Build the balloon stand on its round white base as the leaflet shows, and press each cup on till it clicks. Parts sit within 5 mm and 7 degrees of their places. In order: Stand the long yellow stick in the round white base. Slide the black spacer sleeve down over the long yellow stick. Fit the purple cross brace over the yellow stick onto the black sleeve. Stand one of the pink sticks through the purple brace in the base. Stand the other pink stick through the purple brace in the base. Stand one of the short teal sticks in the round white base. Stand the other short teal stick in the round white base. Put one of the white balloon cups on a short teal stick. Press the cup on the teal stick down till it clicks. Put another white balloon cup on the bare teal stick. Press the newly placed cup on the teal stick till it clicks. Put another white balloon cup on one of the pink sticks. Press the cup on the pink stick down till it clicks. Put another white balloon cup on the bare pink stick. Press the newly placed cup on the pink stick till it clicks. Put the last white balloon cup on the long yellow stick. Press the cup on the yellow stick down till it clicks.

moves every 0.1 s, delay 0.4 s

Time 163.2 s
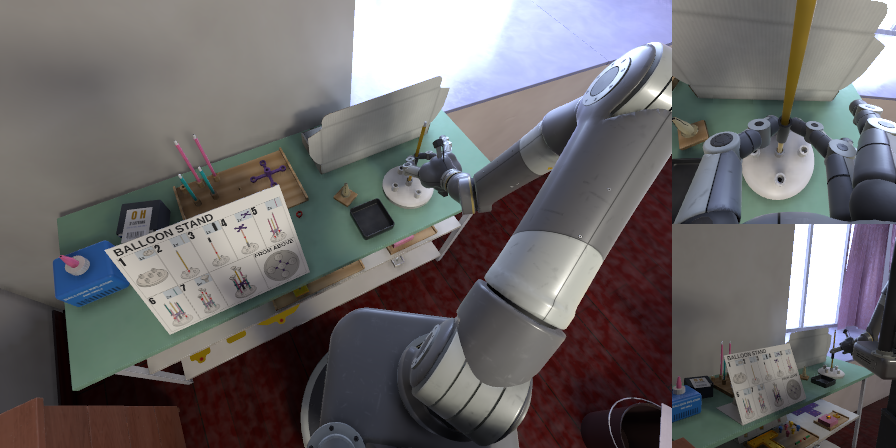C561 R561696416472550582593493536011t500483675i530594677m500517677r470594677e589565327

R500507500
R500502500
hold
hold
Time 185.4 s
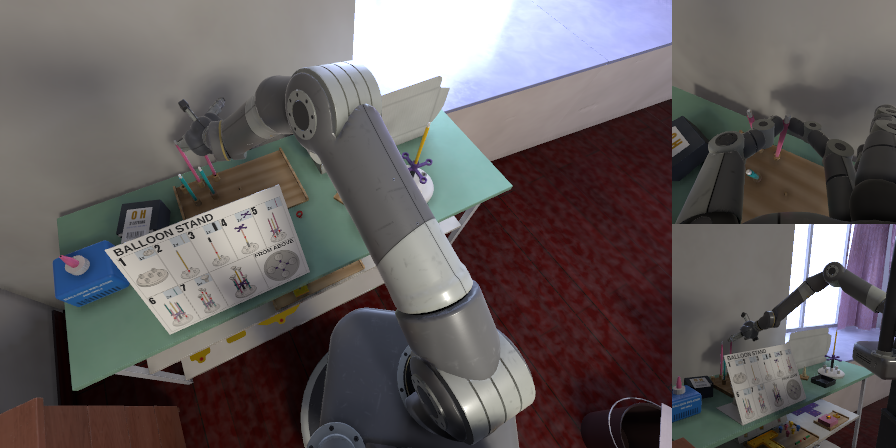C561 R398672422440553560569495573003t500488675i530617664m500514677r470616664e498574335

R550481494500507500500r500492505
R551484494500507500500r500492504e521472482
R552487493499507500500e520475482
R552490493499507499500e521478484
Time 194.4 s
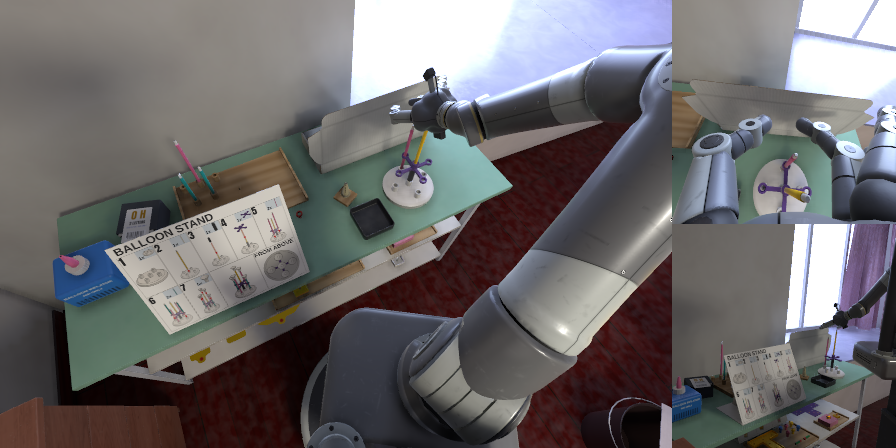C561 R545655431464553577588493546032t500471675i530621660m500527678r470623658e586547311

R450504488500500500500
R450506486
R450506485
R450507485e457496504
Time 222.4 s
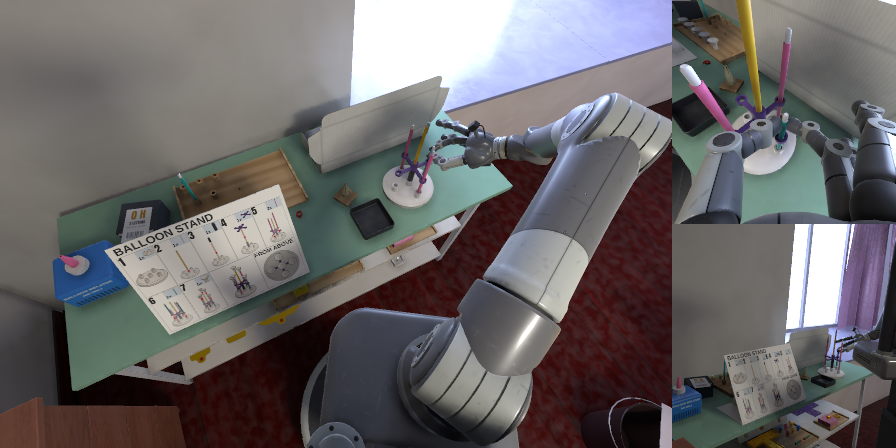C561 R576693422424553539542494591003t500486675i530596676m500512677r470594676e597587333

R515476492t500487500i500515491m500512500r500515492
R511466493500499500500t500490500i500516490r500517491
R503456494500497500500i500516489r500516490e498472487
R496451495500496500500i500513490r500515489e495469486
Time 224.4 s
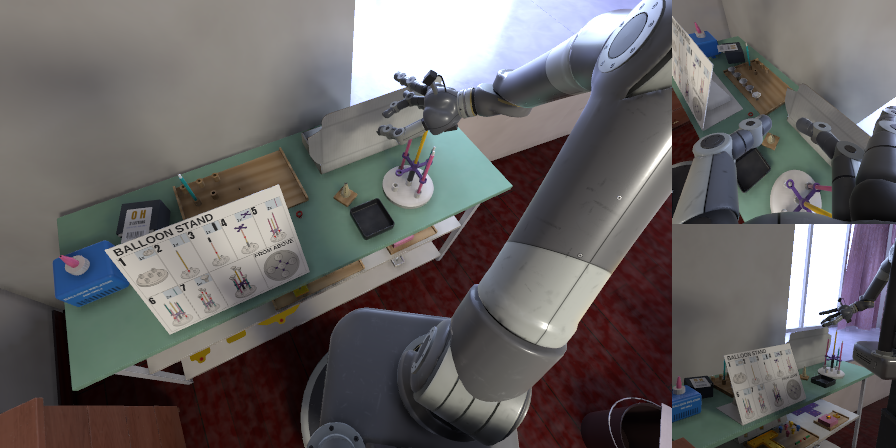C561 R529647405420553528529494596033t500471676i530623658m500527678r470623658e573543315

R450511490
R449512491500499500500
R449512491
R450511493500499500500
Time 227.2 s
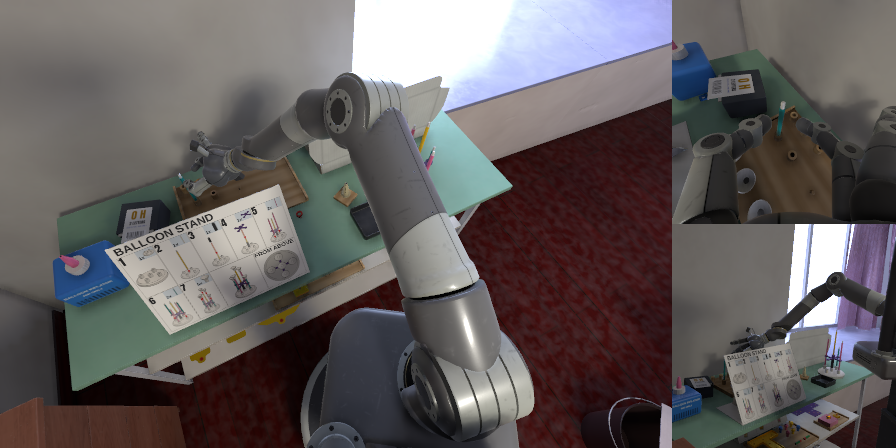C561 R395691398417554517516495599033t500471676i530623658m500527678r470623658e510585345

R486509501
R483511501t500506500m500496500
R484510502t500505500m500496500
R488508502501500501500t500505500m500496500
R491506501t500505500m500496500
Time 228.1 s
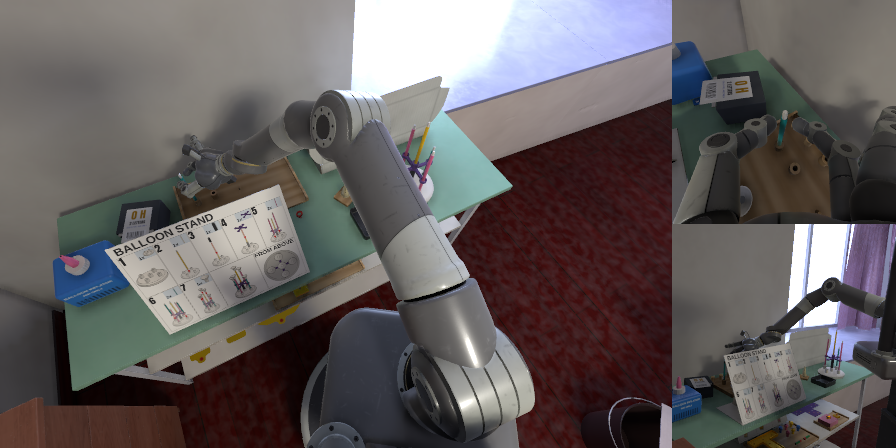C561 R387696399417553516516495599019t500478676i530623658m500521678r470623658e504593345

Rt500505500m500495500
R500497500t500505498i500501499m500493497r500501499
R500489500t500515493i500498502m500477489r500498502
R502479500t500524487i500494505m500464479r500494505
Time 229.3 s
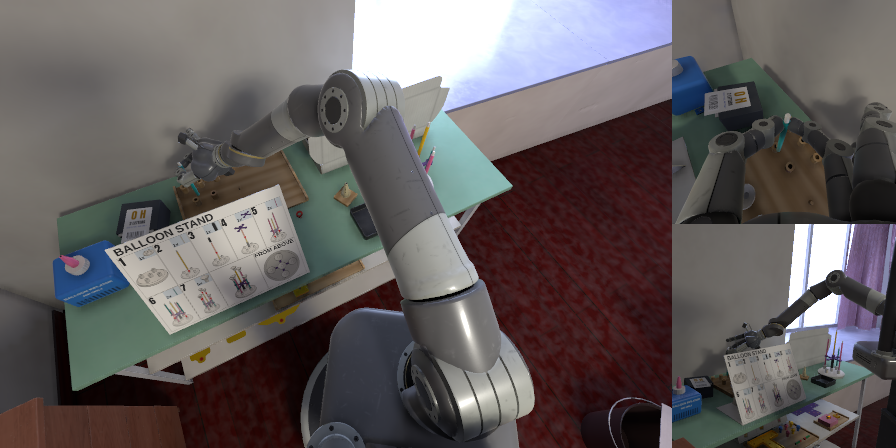C561 R391684399418552522523495597003t500488675i530609670m500514677r470609670e509582344

R539483503501516501500e492467472
R542484503500518501500
R543485503500519501500i500496502
R543487503501519500500i500495502
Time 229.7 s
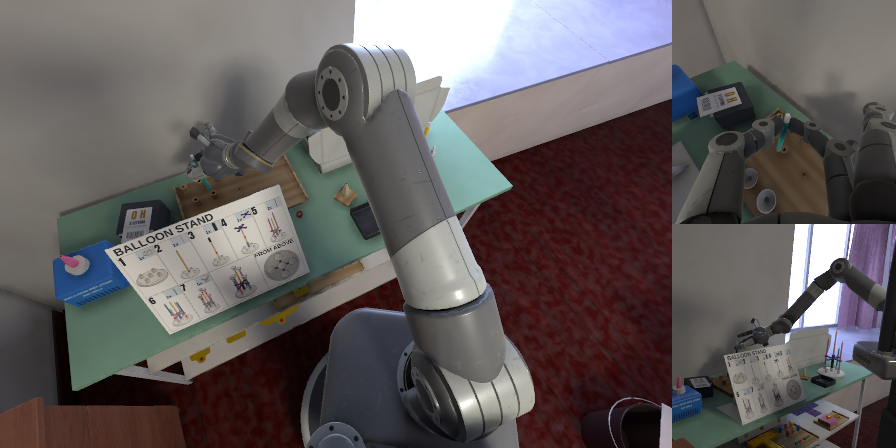C561 R403677400423552536540495592003t500488675i530609670m500514677r470602674e507566335

R543489503501519500500
R543491503501519501500i500495502e491484476
R543493503502519501500i500495502e490488478
R542494503502520500500
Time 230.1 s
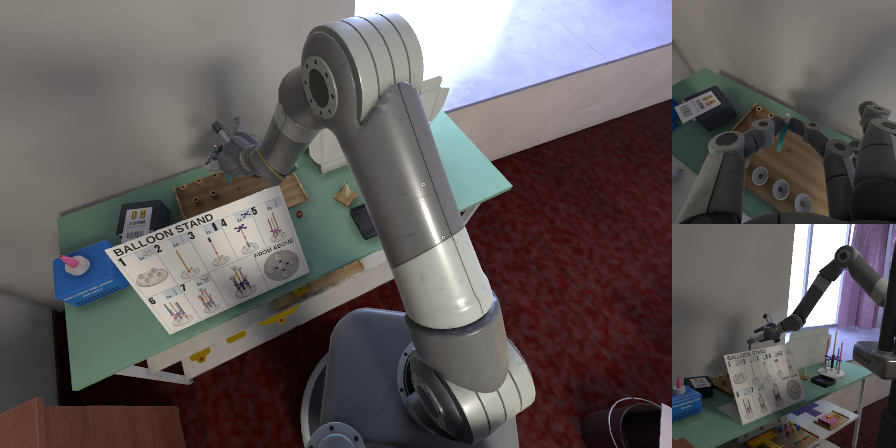C561 R421670401434551555562496578003t500488675i530603672m500514677r470608671e506553323

R543496503501520500500
R543497503501519500500
R544496503500519500500
R543493503500519500500
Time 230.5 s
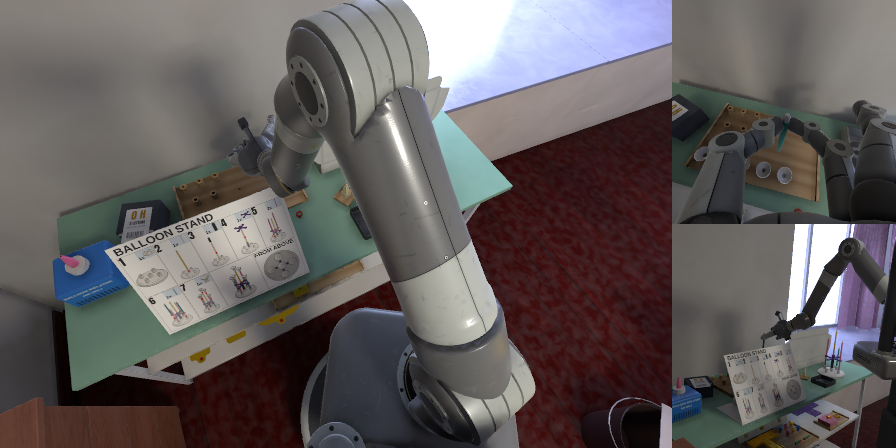C561 R441666403451549572581495558003t500488675i530597675m500514677r470608670e503546314

R543490503500520500500
R543489503500520500500
R542489503500519500500
R544491503500519499500
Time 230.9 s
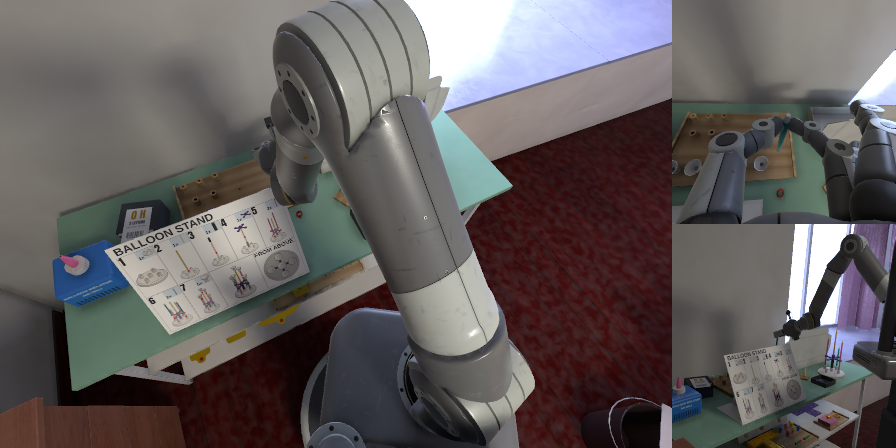C561 R461664404474549583594495533003t500488675i530595676m500514677r470608670e502542308

R544493504499519499500
R544496504499520500500
R543498505499520500500
R544500505499519500500
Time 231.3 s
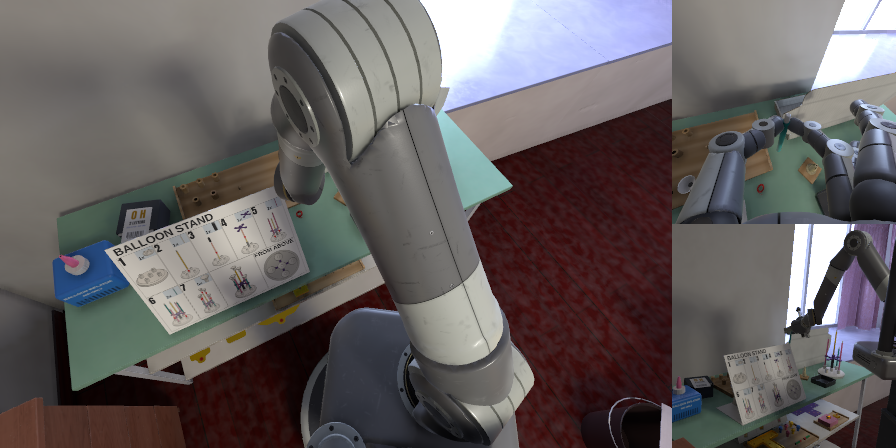C561 R481660405498549587600496504003t500488675i530595676m500514677r470608670e503539303

R545502506499519500500
R545504506499519500500
R545505506499519500500
R544506506500519500500
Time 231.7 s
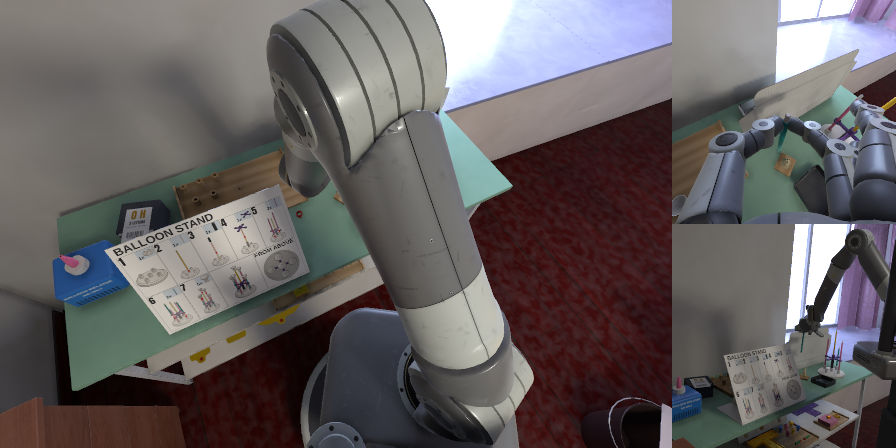C561 R502658407523551583597495476003t500488675i530595676m500514677r470608670e502538301

R545508505500519500500
R543510505499518500500
R539511505499516500500
R532511504500513500500
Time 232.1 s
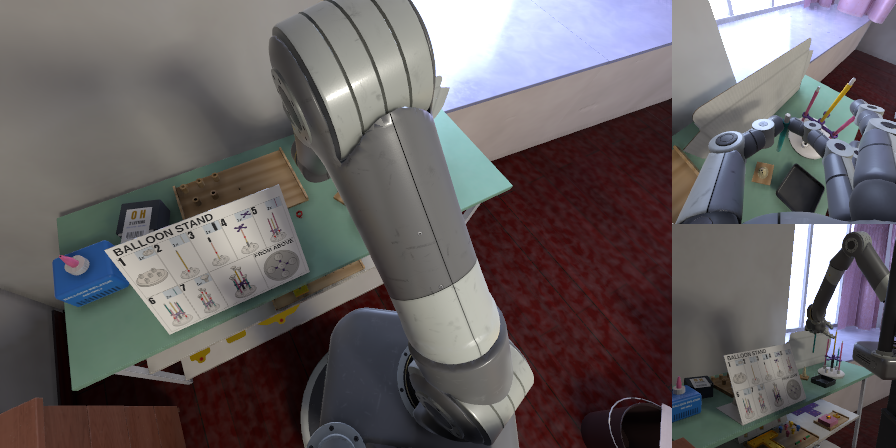C561 R522659409545552572586495450003t500488675i530595676m500514677r470608670e502541305

R521511503500509500500
R512510501500505500500
R505506500
hold
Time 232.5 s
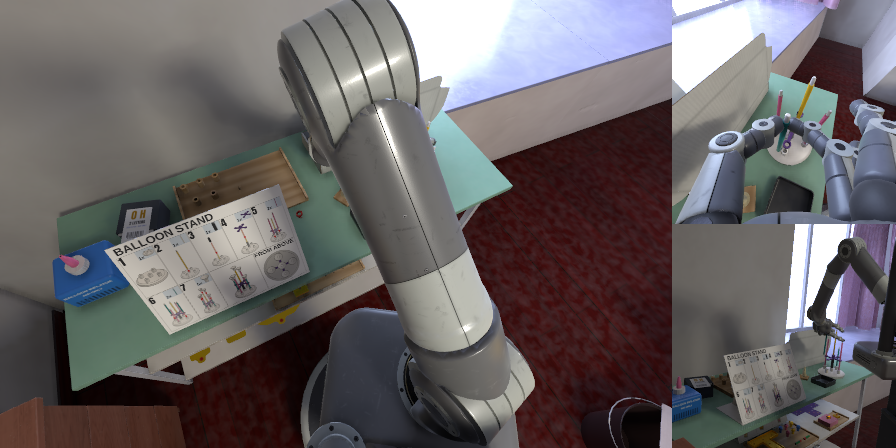C561 R541664410562553557570495428003t500488675i530595676m500514677r470608670e502546314

hold
hold
hold
hold
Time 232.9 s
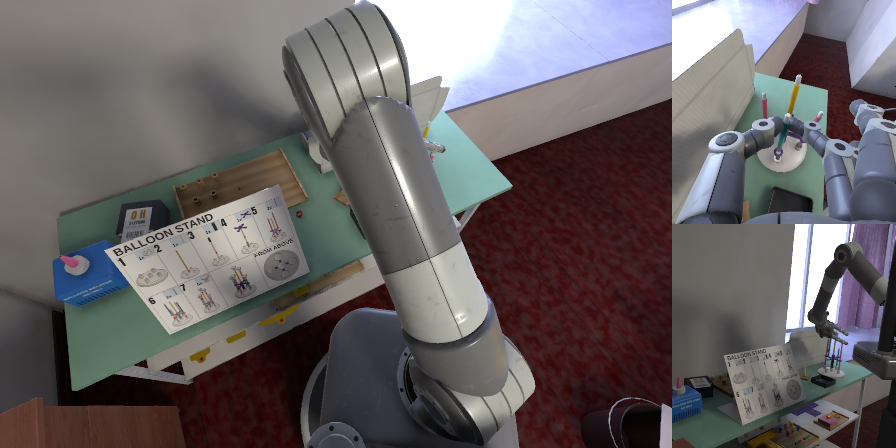C561 R548668411567553551563495422003t500488675i530595676m500514677r470608670e502550318

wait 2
R501501500
R501504499
R501505499
R500505499
R500505500
R500506500
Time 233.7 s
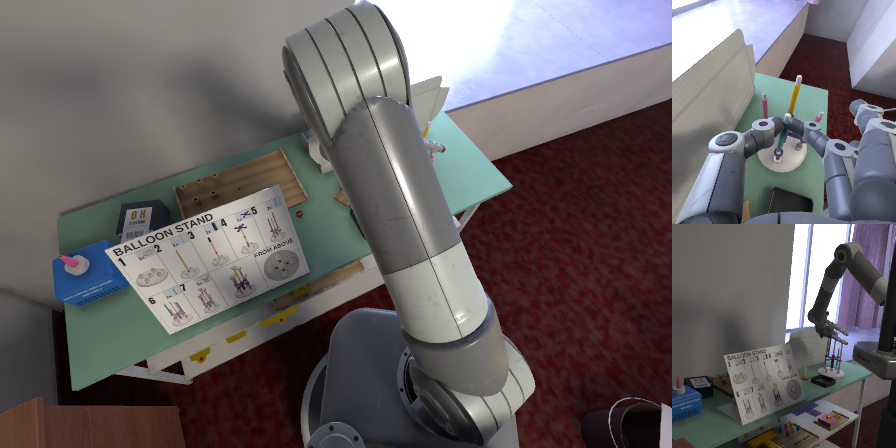C561 R548668411567553552563495423003t500488675i530595676m500514677r470608670e502551318

R500506500
R500505500
Rt500524487m500459475
hold
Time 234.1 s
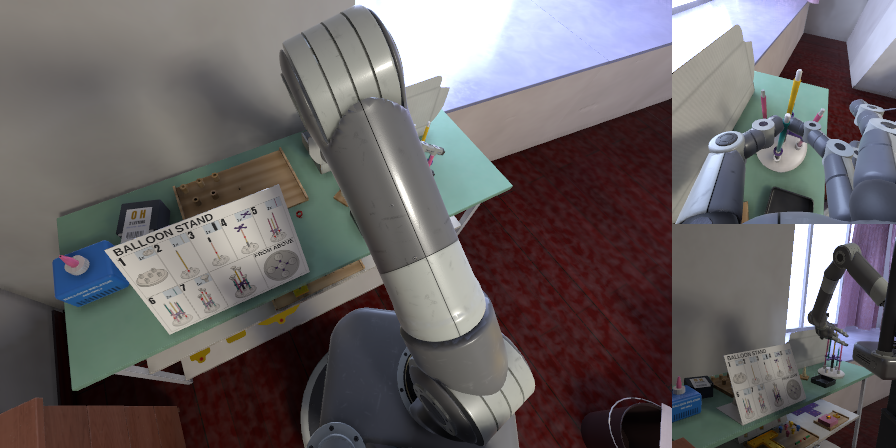C561 R548670411567553551563495423003t500488675i530595676m500514677r470608670e501552319

hold
R500508500
R499517500499500499500
R498522501
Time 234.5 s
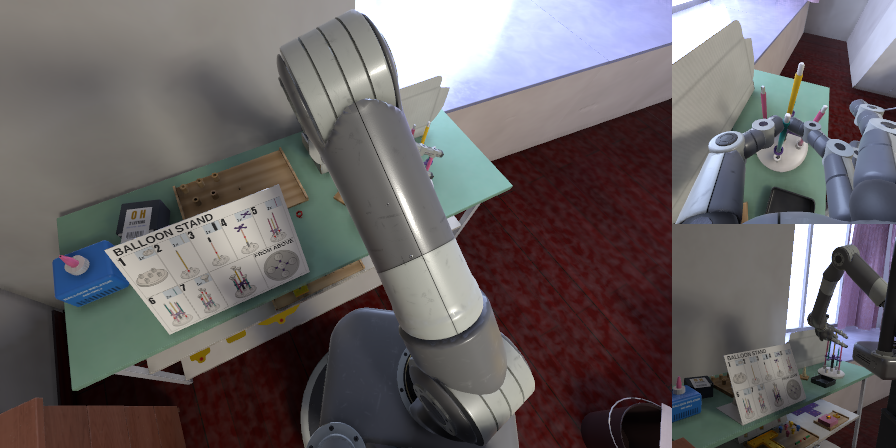C561 R548672411567553551563495423003t500488675i530595676m500514677r470608670e500554320

R498524501499500499500
R499522501
R500519500
R500511500
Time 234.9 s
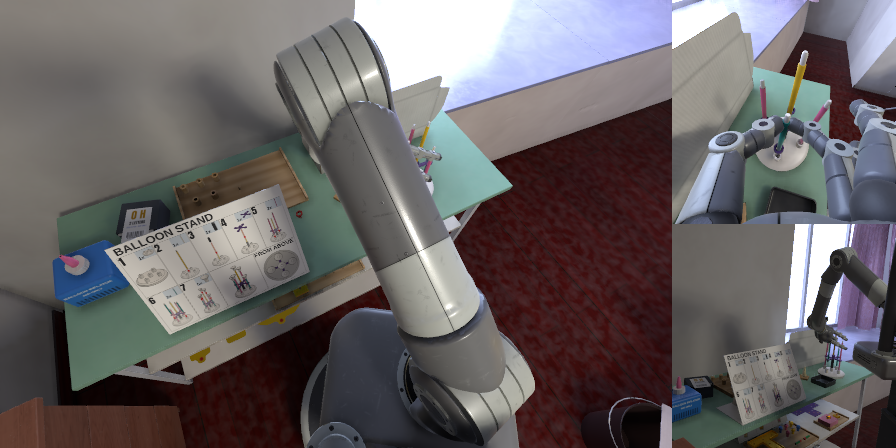C561 R548677411568553551563494422003t500488675i530595676m500514677r470608670e498556322

hold
hold
hold
hold
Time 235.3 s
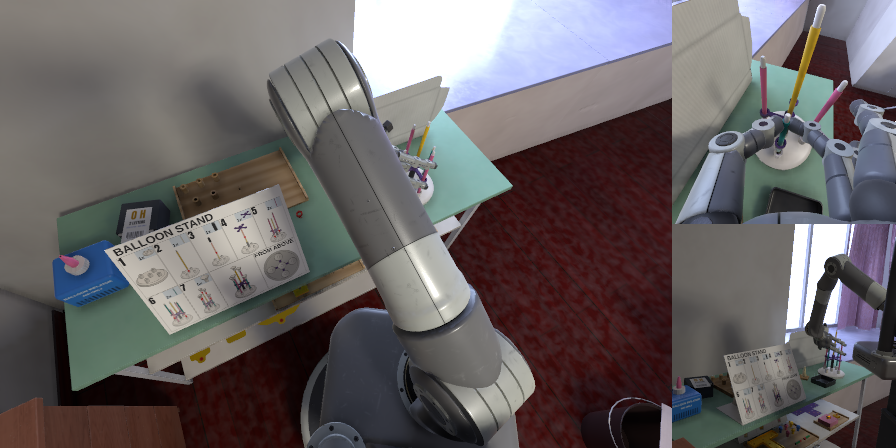C561 R547686411568553550563493422003t500488675i530595676m500514677r470608670e495564326

R500501500499500500500
hold
R501503500
R501505499
R500506499
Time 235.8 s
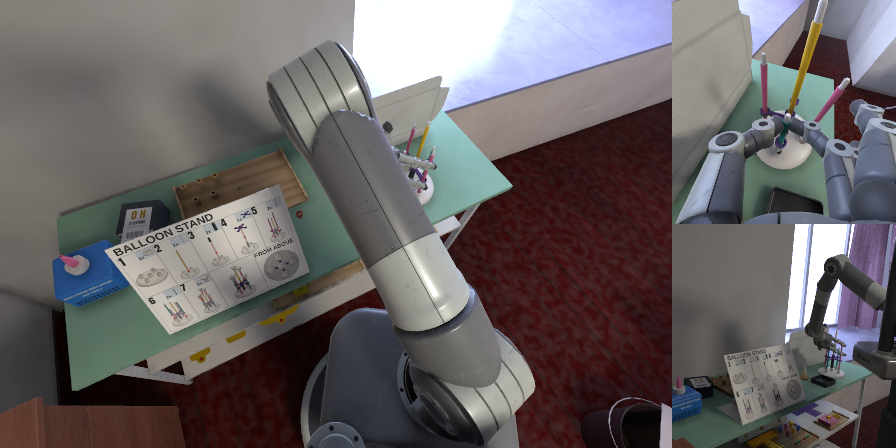C561 R547686411568553551563493423003t500488675i530595676m500514677r470608670e495565327

R500506500
R500505500
R500505500
R500506500
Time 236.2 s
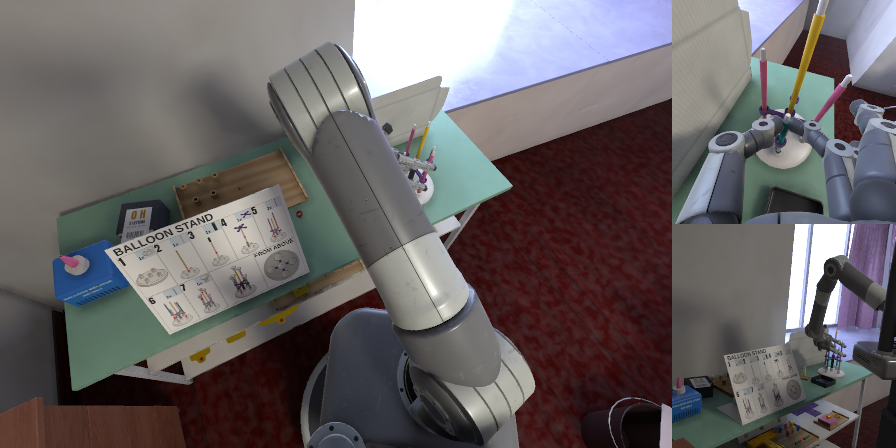C561 R547688411568553550563492423003t500488675i530595676m500514677r470608670e495566327

R500506500
R501505500
R500505500
R500505500
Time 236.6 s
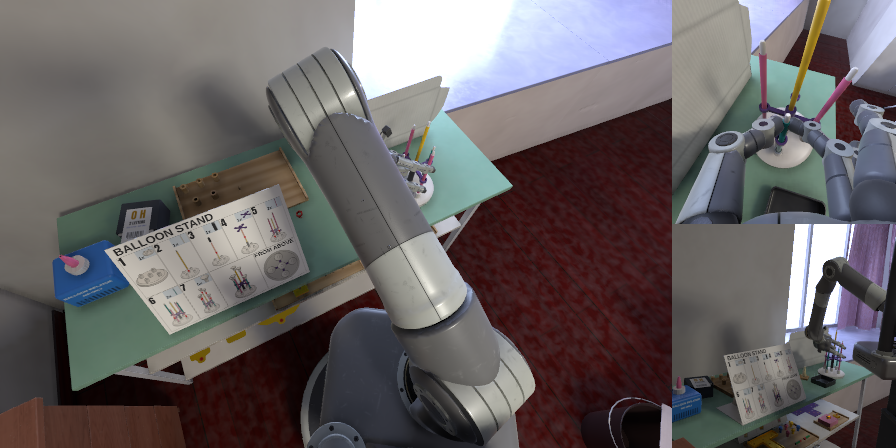C561 R547691411568553550563492423003t500488675i530595676m500514677r470608670e494568328

R500504500
hold
hold
R500500500t500515493m500473487
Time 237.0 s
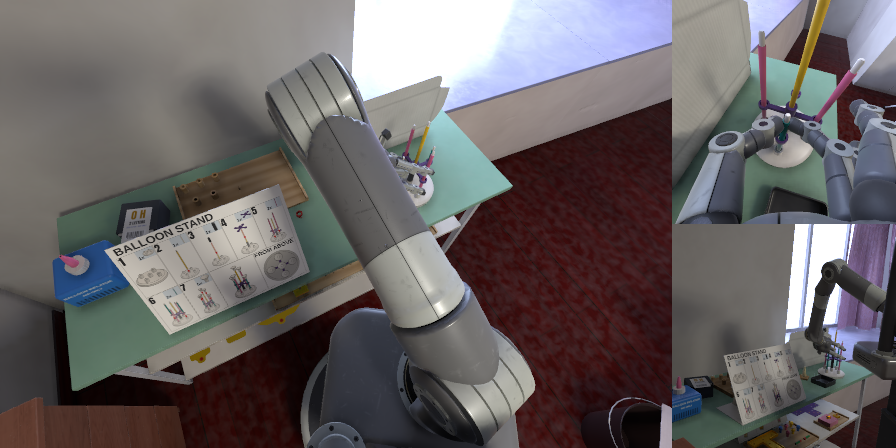C561 R547693411568553550563493423003t500488675i530595676m500514677r470608670e493570329

R500499500t500503499m500495498
Rt500499500m500501500
R499499499t500498500m500502500
R494494494t500497500m500502500
R486487490500499500500t500492500i500505497m500505500r500503498
R477481489500495500500t500482500i500517491m500515500r500508494
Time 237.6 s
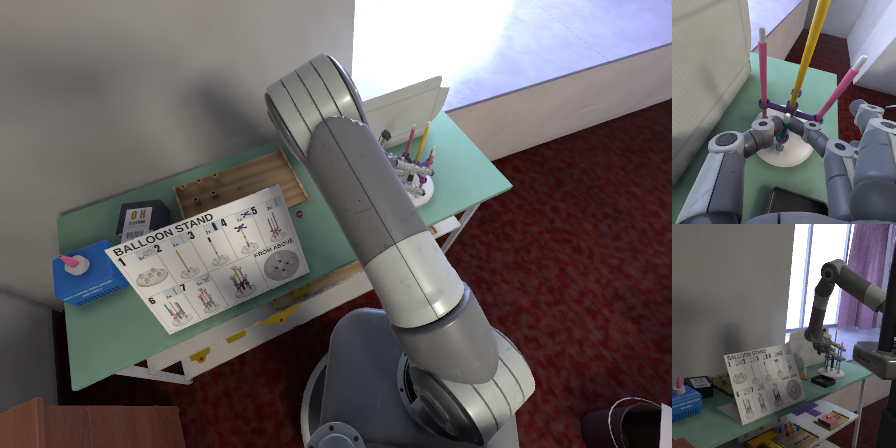C561 R547693411568553550563492423004t500487675i530595676m500515678r470608670e493570329

R471479490500491500500t500481500i500520488m500515500r500511492
R468477494500487500500i500516490r500510492
R468477497500483500500i500512491r500506495
R470478500500482500500t500497500i500509494r500505496
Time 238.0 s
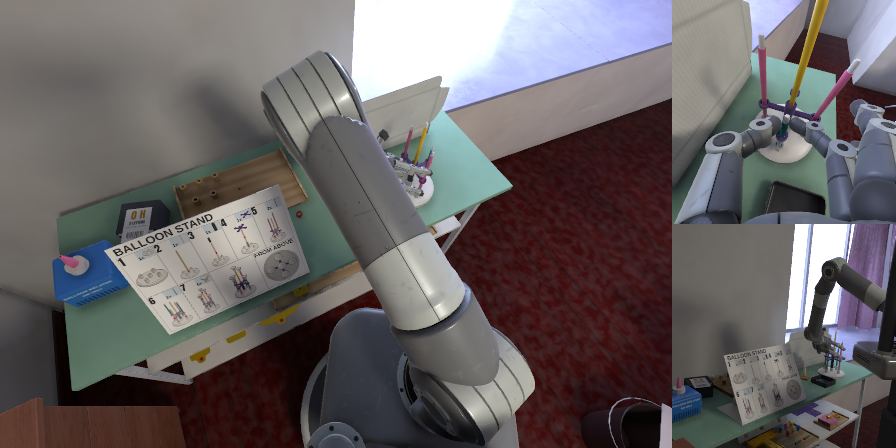C561 R544691409568553551564493423012t500483676i530596675m500518678r470608670e492567326

R472479502500482500500i500507495r500505496
R474481504500481500500i500504497
R478482505500481500500r500505495
R481482506500482500500r500504496
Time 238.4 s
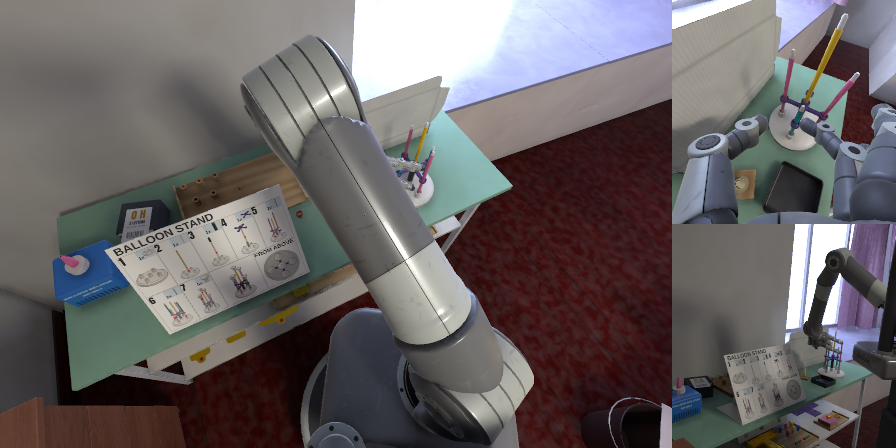C561 R530681406556553563577492437044t500466676i530617663m500533678r470616664e491557316

R484483507501482500500r500505496
R487484509501481501500r500505496
R489484510501481501500
R491485510500481501500
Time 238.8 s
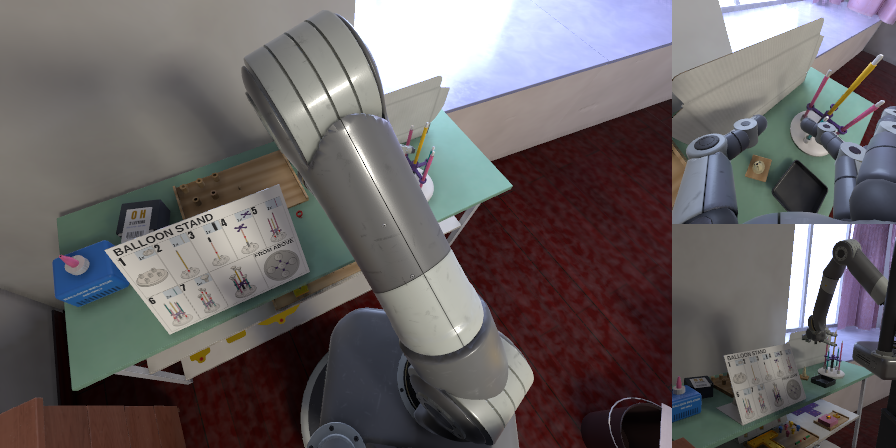C561 R518672408537553576592492461045t500465676i530624658m500533678r470621660e495548310

R491487510500481501500
R490488509500481500500
R488489508500481500500
R485490506500481501500
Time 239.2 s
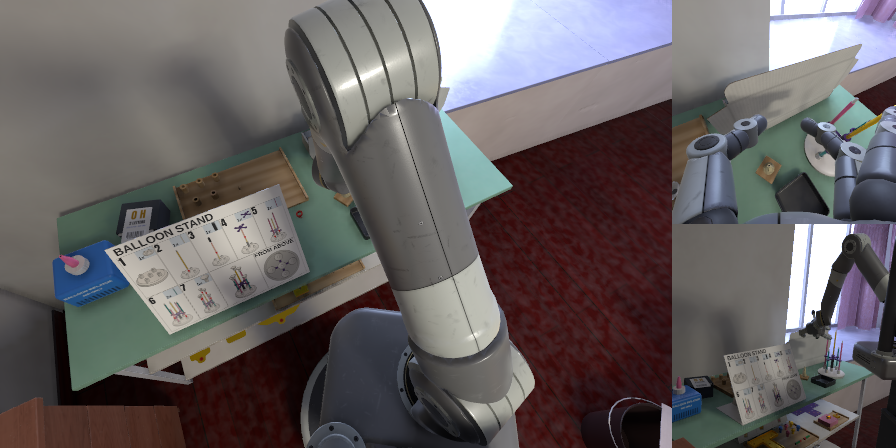C561 R511665412514553584599492488045t500465676i530624657m500533678r470624658e506541309

R482492504500481501500
R478493501500481501500
R473493498500480501500
R467494495499481501500e513500504
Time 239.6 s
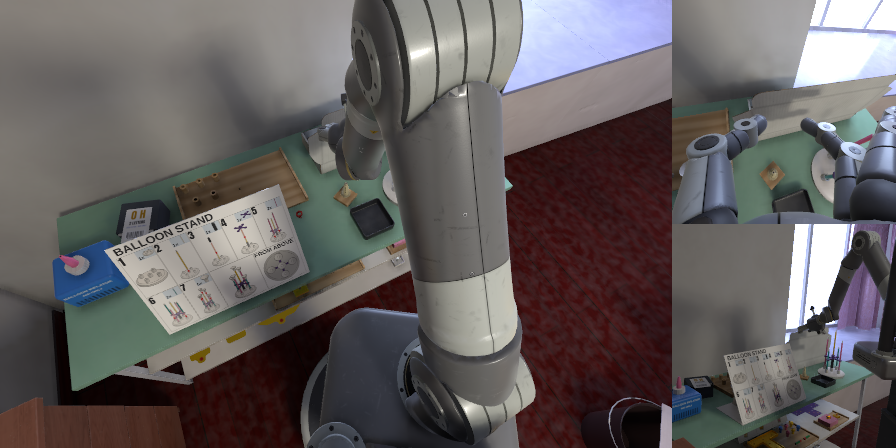C561 R505659416491553585598492516046t500465676i530624657m500533678r470623658e518537310

R463496493499481500500
R459498491499481500500
R457499489498481500500
R456500488498481499500
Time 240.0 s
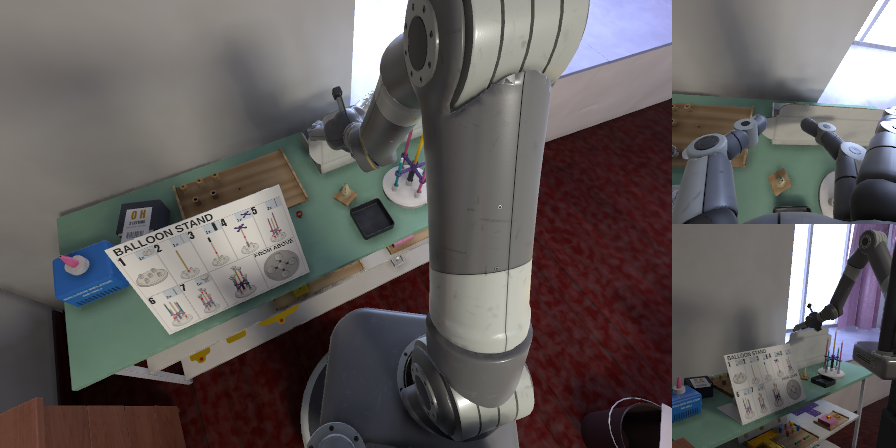C561 R495656416467552578590492543046t500465676i530624657m500533678r470623658e528535311

R455502487498481499500e500507509
R454505486498481499500
R455507486498481498500
R459510487498482498500
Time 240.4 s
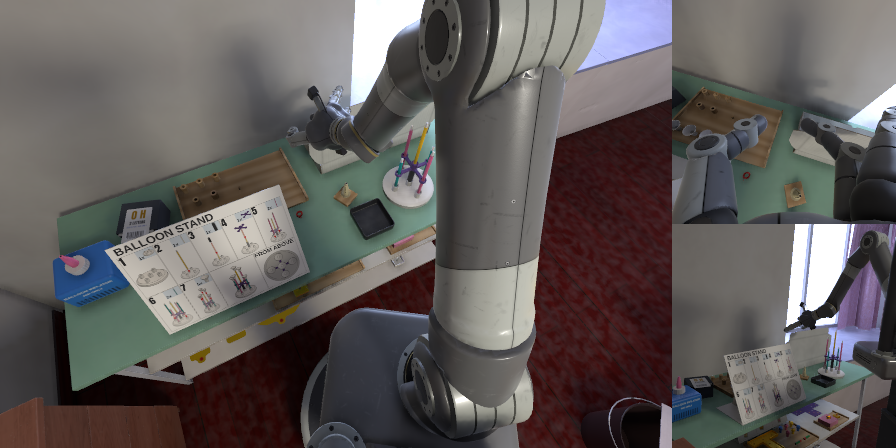C561 R476655411447554565574492567046t500465676i530624657m500533678r470623658e531536313

R463514488498482498500
R467520488499481497500e490519520
R473525489499481497500e486522521
R484534492499482497500
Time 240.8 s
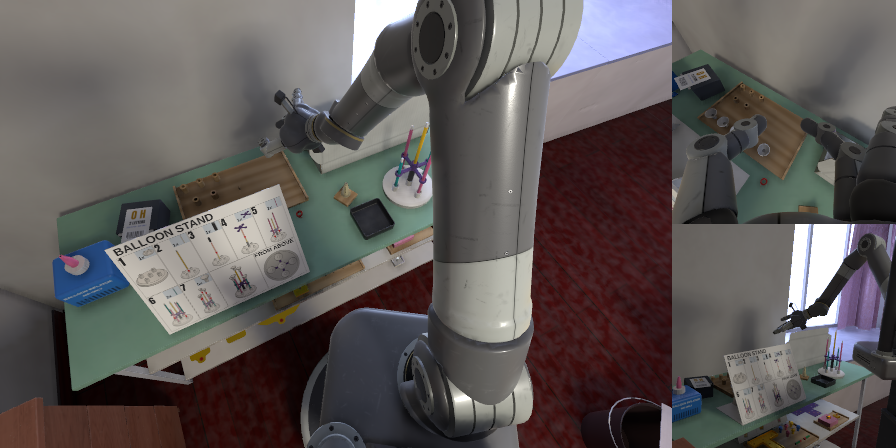C561 R456657405432557546552493585046t500465676i530624657m500533678r470623658e530540318

R495541496499482497500
R508546501499484497500
R516548503499486497500
R522549505500489497500
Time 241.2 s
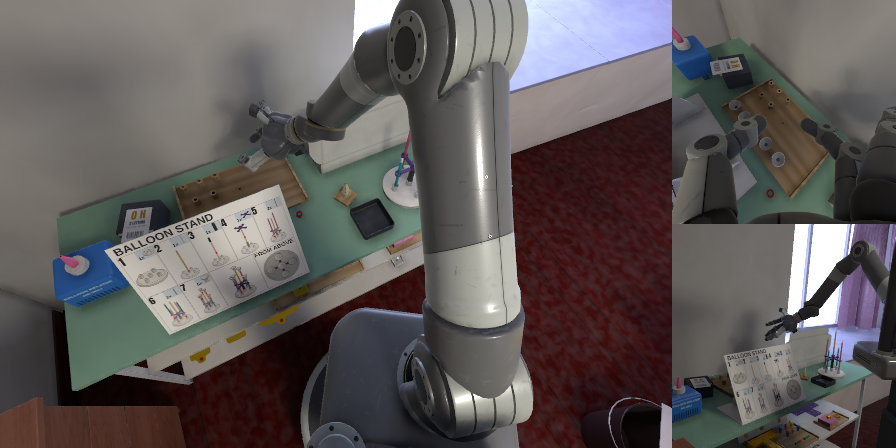C561 R441666399425561525526493596046t500465676i530624657m500533678r470623658e526548327

R525547506500491498500
R528545507500492498500
R527543507500493499500
R522538506501495499500
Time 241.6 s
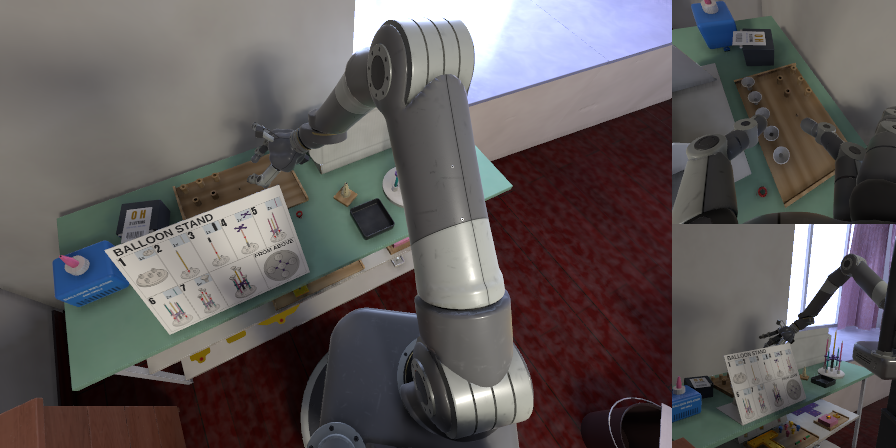C561 R443686398424565505501493600046t500465676i530624657m500533678r470623658e523564339

R517533505501496499500
R511524503
R505516502500499499500
R501507501
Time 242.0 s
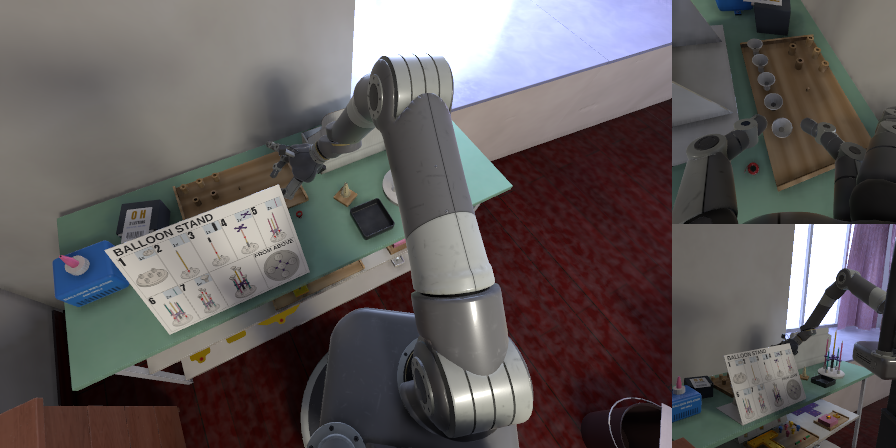C561 R454706401426567495487494599046t500465676i530624657m500533678r470623658e525581348

R499502500
hold
hold
hold
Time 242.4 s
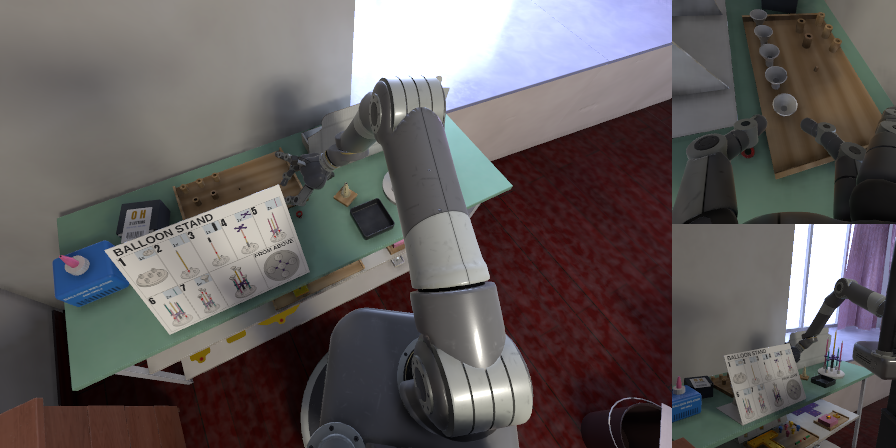C561 R460717402427568492483493598046t500465676i530624657m500533678r470623658e526591351

R494507499t500505500m500495500
R488515498
R483517497m500495500
R482513498t500505500m500495500
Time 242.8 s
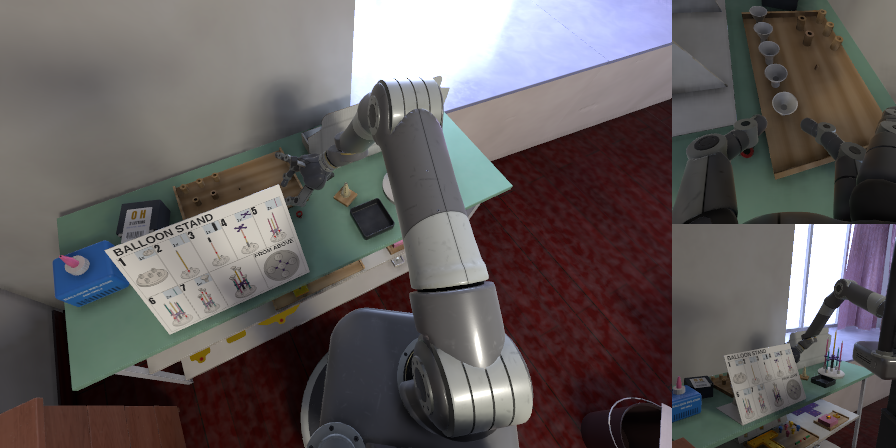C561 R460718402427568492483493598046t500465676i530624657m500533678r470623658e526591351

R484508498m500495500
R489504498t500504500m500495500
R494501499t500504500m500495500
Rt500504500m500495500
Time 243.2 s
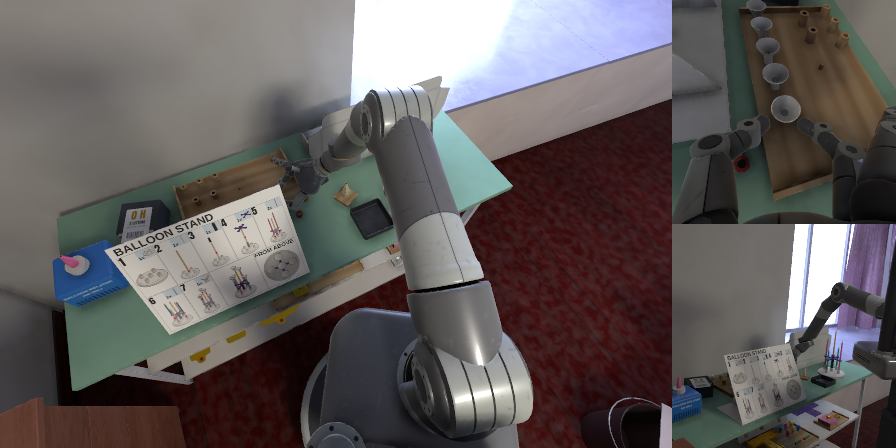C561 R454724401427568492482493598036t500469676i530624657m500528678r470623658e524596352

Rt500504500m500495500
Rt500504500m500495500
Rt500504500m500499500
Rt500503499m500494498r500501499
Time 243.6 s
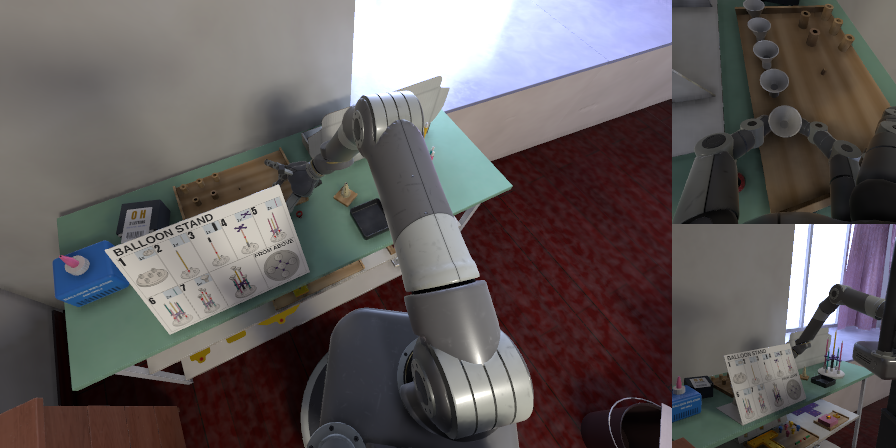C561 R450725401427568492483493598025t500474676i530624657m500522678r470623658e520598352

Rt500509496i500496503m500483493r500498502
R501498500t500511496i500491507m500480492r500493506
R502488499t500511496r500490508
R505476497500499500500i500492506r500490507
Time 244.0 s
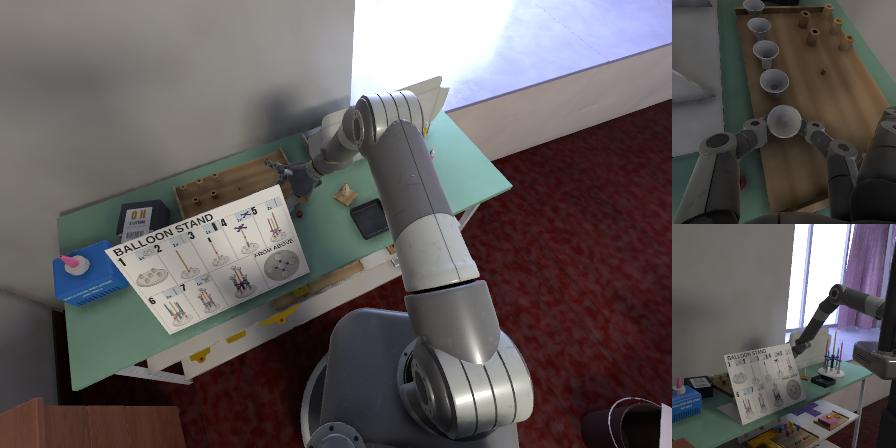C561 R450725401427568492483493598018t500478676i530624657m500519678r470623658e520598352

R510466496500499499500t500512496i500492506m500482493r500493505
R515463494500499498500i500492505r500494504
R522460491500500498500t500511496i500492505m500482492r500492505e513458488
R527459487500501498500t500513495i500492505m500478490r500494504
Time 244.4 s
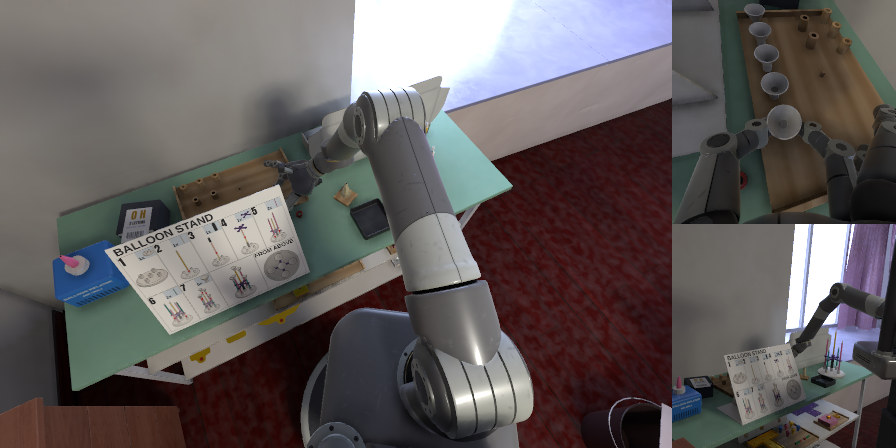C561 R450722401427568492483493598011t500480674i530616664m500514677r470615665e521596351

R531460485500503499500t500516494i500492505m500474487r500496502
R532462484499505500500t500519492i500492504m500470484r500497501
R534463485499507501500t500521490m500467481
R536464487499509501500t500523489i500496502m500463478r500496502
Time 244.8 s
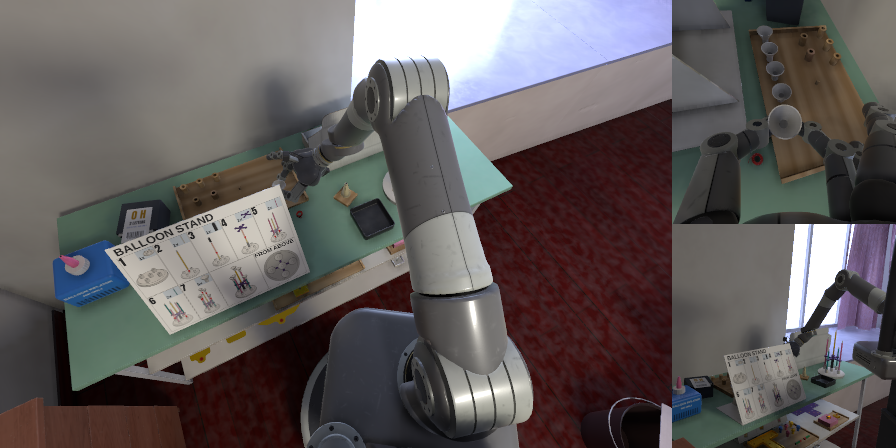C561 R458705397429570493483493598010t500481674i530606670m500515677r470606671e524580347

R538465492499510502500i500497501r500495502
R539467499499511502500r500495502
R540470508499511503500r500496502
R540472515500511503500
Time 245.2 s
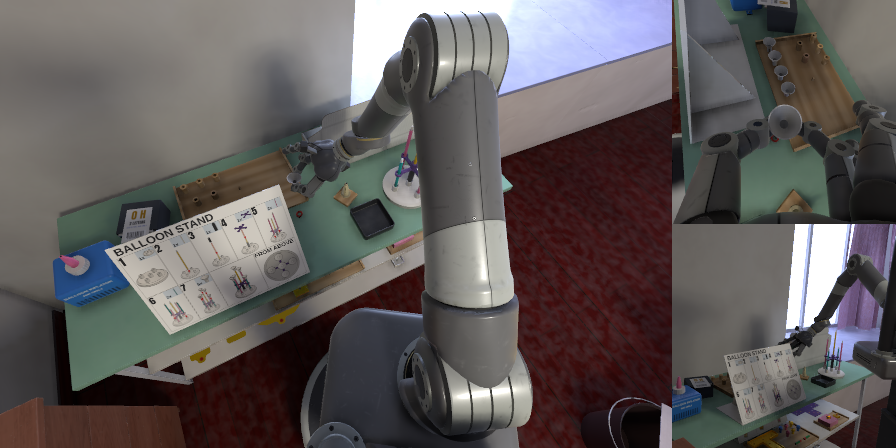C561 R473689391429570500493492599009t500482674i530597675m500514677r470601673e533560338

R541474519500512504500
R541477521500512504500t500520491i500499500m500466481r500498500
R541479523501512504500t500521490m500465480
R541480524501512504500t500517493i500498501m500471485r500498501
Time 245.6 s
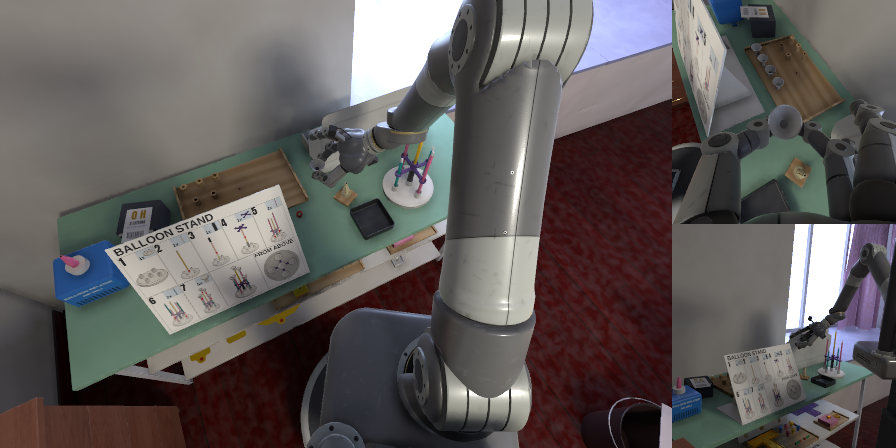C561 R490674393428568513510493599009t500482674i530595676m500514677r470596676e542547328

R541481525501512504500t500511496i500496502m500479491r500496502
R541483526501511503500t500508497i500498501m500484493r500498501
R541484526501510503500i500501500r500500499
R541485526502510503500r500502499
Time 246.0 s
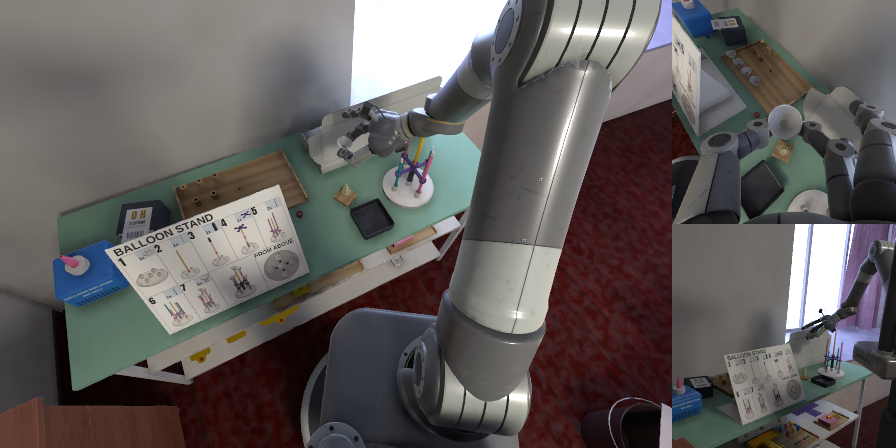C561 R508664402428564527529493595009t500482674i530594676m500514677r470593676e550543323

R542486526502509502500
R543487526501508502500
R543489526501507502500
R543491525501505501500
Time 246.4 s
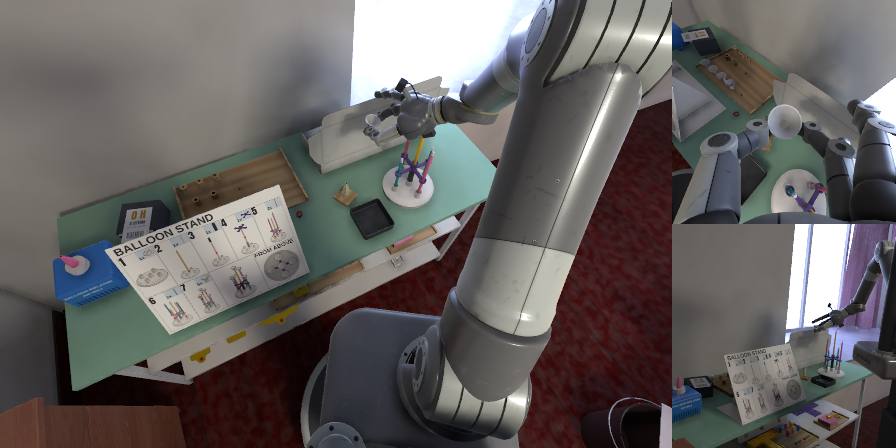C561 R526656414430560539545494589010t500481674i530593677m500515677r470591677e557543321

R545493525501503500500t500510496i500501499m500482492r500501500
R546497523500502500500t500509497m500484493
R544506517500501499500
R540516509500499498500
